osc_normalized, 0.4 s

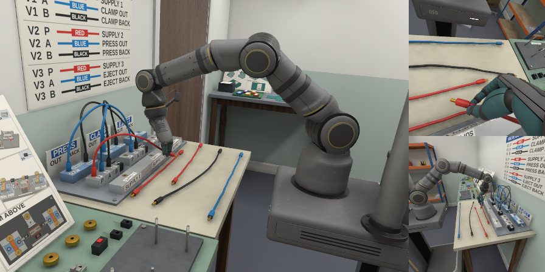R 503 12 68, 13 -44 -89, -59 69 -42, 0, tips 12 33 105, 13 47 106, 6 37 57. Base. Camera 173 791 402, 25 -92 -31, -96 -29 7

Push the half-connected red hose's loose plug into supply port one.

[0.112, 0.338, 0.114, 0.341, -0.446, -0.405, 1.00, -0.001, 0.008, -0.003, 0.004, -0.003, -0.003, 0.000, 0.000, -0.010, 0.000, 0.000, 0.000]
